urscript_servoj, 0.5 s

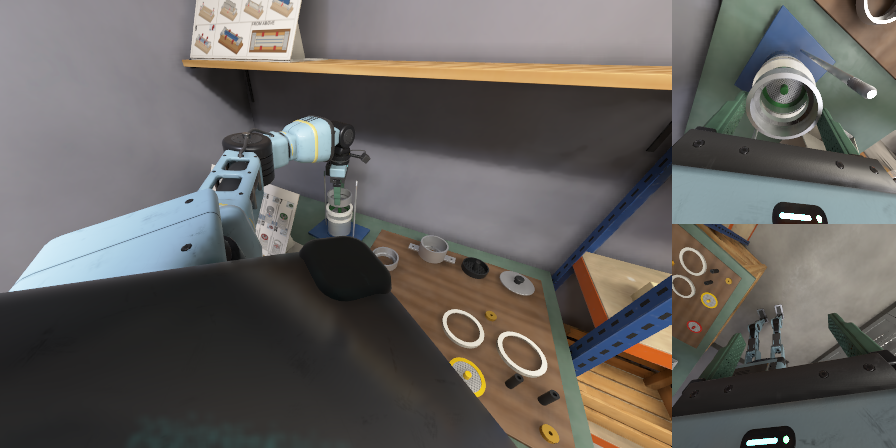R joints 147 43 -101 90 121 -109 49, 432 -259 483, 0 -1 -100, 0 -100 1, 110. L joints 112 78 -103 59 94 -87 -54, 403 700 186, 0 -1 -100, -57 -82 1, 89. Torso joints 492. Base. Head 64 38. Camera 86 78 598, 34 71 -62, 90 -44 0
servoj([2.5573, 0.7492, -1.7629, 1.5661, 2.1140, -1.8951, 0.8498]) # right
rq_move(0) # right
servoj([1.9502, 1.3659, -1.7943, 1.0337, 1.6465, -1.5127, -0.9446]) # left
rq_move(48) # left
set_torso([0.492])
set_base([0.000, 0.000, 0.0000])
set_head([1.1179, 0.6640])

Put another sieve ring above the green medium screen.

servoj([1.9272, 1.3631, -1.7982, 1.0313, 1.6521, -1.4842, -0.9444]) # left
rq_move(67) # left
set_base([0.000, 0.000, -0.0001])
set_head([1.1164, 0.6644])
